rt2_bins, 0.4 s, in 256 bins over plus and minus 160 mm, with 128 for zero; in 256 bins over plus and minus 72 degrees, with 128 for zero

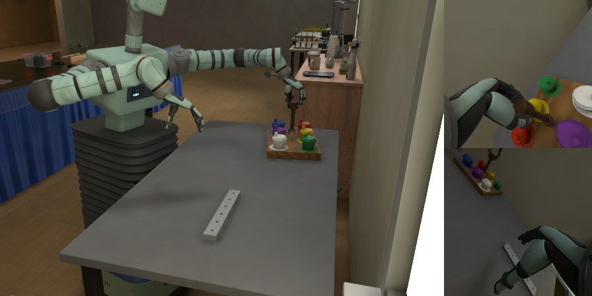R 510 -237 216, 0 0 -100, 82 57 0, 81, tips 13 -10 103, 18 89 104, 3 90 105. L 619 330 187, 0 0 -100, -99 -17 0, 26, tips 13 -18 105, 20 -56 106, 5 -56 105. Base. Camera 1241 -1113 575, -52 78 -35, 83 56 0

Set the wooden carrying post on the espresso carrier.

0 128 128 128 128 128 128 0 128 128 128 128 128 128 128 128 128 130 127 125 128 128 128 220 128 128 128 128 128 128 128 128 128 128 128 128
